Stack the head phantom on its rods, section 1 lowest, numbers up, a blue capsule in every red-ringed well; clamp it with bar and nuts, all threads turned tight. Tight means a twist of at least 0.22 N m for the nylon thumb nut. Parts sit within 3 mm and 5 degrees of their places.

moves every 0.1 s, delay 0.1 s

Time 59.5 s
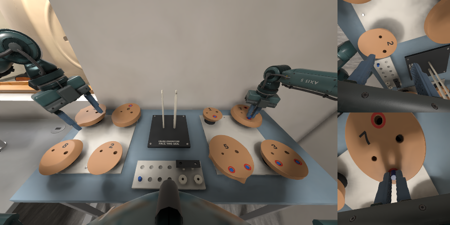C540 R601598357500600499594500467010e616530285 L435567318526597499548488587070e372529262 E500540

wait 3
R500500500
hold
hold
R500490500
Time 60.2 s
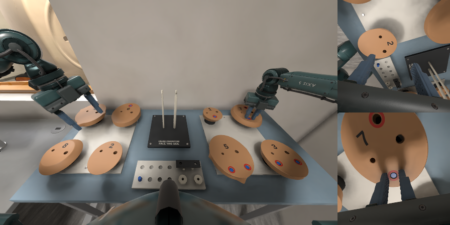C540 R601600357500600499594500467020e616531285 L435567317526597499548488587070e372529262 E500540

R498481500
R490480496501500500500
R480486490501500499500
R468492483501500499500
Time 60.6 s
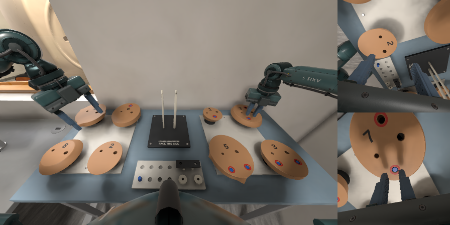C540 R598593356500600500594500467020e617528282 L435567317526597499548488587070e372529262 E500540

R459498479502500499500
R454500477503500499500e502492495
R453500476503500499500e499491498
R453500476502500500500e496494503
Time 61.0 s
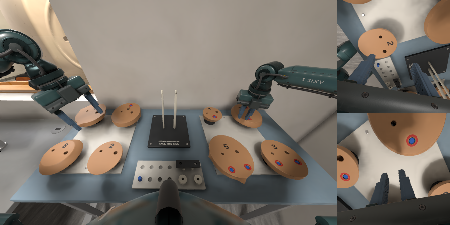C540 R583592347502600503594499467020e619526280 L435567318526597499548488587070e372529262 E500540

R454501477502500500500e494495506
R453501476502500500500e491493509
R453500476502500499500e487490512
R453499476502500499500
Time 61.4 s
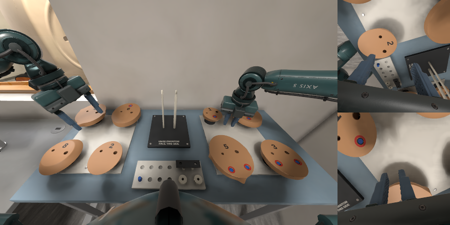C540 R562592336503600507594499467020e616522283 L435567317526597499548488587070e372529262 E500540

R454500477502500500500
R453500476502500500500
R453500476502500499500
R453500476503500499500e465487522
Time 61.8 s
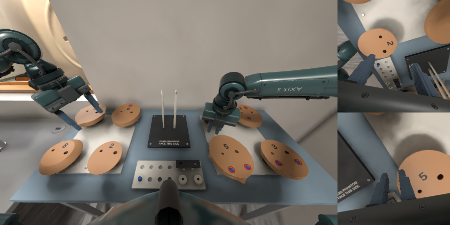C540 R542592325505599511594499467020e607518290 L435567317526597499548488587070e372529262 E500540

R453500476503500500500e461487521
R453500476502500500500e458490520
R453500476502500500500e454492518
R453500476502500500500e451494516
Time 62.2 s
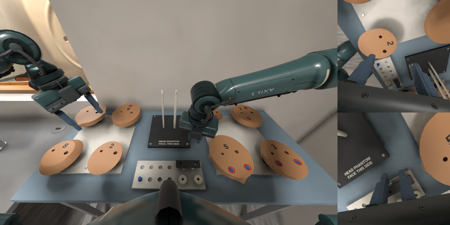C540 R519592313506599515594499467020e584512302 L435567317526597499548488587070e372529262 E500540

R453500476502500499500e448494513
R454500476502500499500e446495509
R454499476503500500500e446496504
R453499475503500500500e445497501
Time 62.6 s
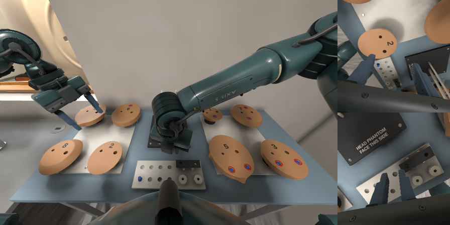C540 R499592302508598519594499467020e560510305 L435567317526597499548488587070e372529262 E500540

R454501476502500500500e445500497
R459507479502500500500
R465514482502500500500
R475520487501500500500
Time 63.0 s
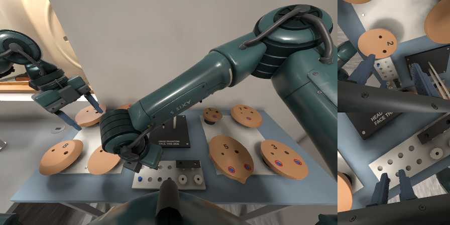C540 R480594292509597523594499466020e538512303 L435567317526597499548488587070e372529262 E500540

R486524493
R494524497
R498520499
R499512500
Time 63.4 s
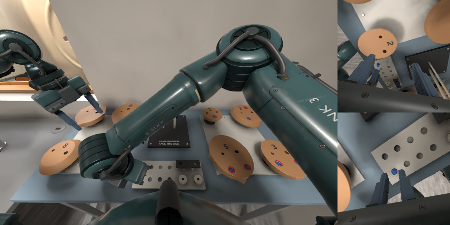C540 R474604289509597523594499466020e531517303 L435567317526597499548488587070e372529262 E500540

hold
hold
hold
R500507500
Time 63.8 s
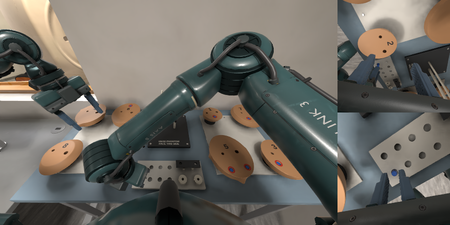C540 R474606289509597523594499466020e530518303 L435567317526597499548488587070e372529262 E500540

R500514500
R500517499501500500500e495514502
R500515499e499519505
R500509499e501513504
